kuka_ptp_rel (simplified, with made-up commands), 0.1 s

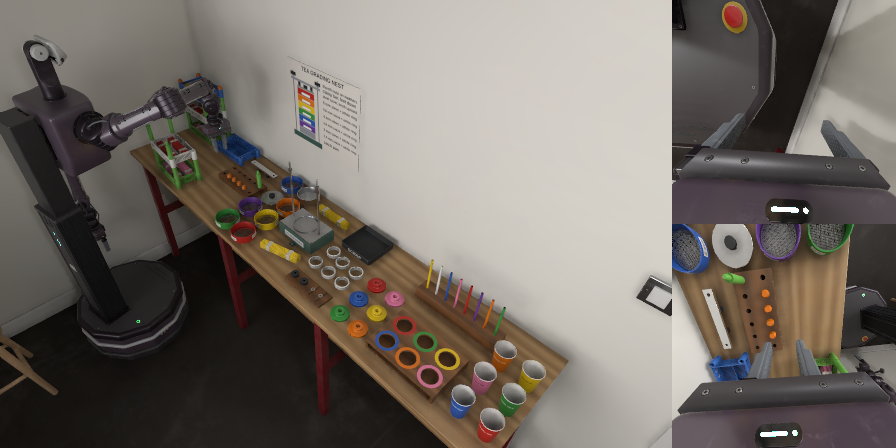R joints 130 49 -137 97 -72 23 53, 499 -327 1016, 0 0 -100, -98 21 0, 34. L joints 8 21 -119 30 3 -8 116, 74 293 393, 0 0 -100, 0 100 0, 110. Torso joints 746. Base. Camera -591 -1790 2101, 60 45 -66, 60 -80 0

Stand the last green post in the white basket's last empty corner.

R: PTP_REL {A1 -3.88, A2 0.32, A3 1.78, A4 -5.04, A5 -0.38, A6 -0.78, A7 -4.47}
L: PTP_REL {A1 -0.10, A2 -0.18, A3 0.02, A4 -0.35, A5 0.00, A6 0.15, A7 0.02}
